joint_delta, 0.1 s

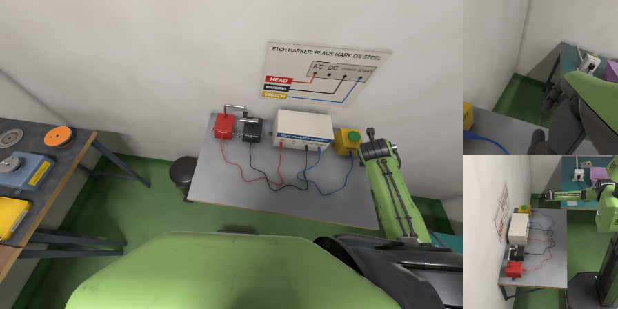R joints 1 42 94 -92 109, 427 -532 138, 25 -11 -96, -25 -97 5, 17, tips 17 25 107, 17 69 108, 6 43 74, -10 41 66. Torso joints 876. Base. Camera 116 2 763, 48 2 -87, 4 -100 0

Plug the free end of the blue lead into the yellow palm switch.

done
